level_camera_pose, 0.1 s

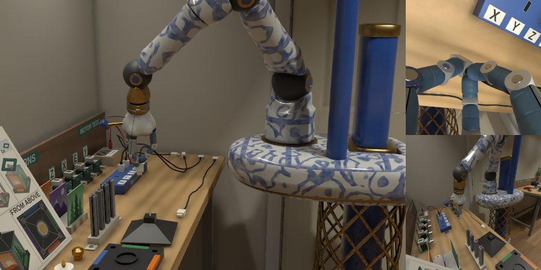R -176 392 1285, -5 96 27, 25 -25 93, 6, tips 0 -21 147, 5 -2 144, -7 -1 144. Base. Camera 510, 0 25 97, 100 0 0
R456598571495596527525475593006t500500500i500500500m500500500 B500500500

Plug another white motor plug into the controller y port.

R451597576498587549527454585008i487498493m513500493
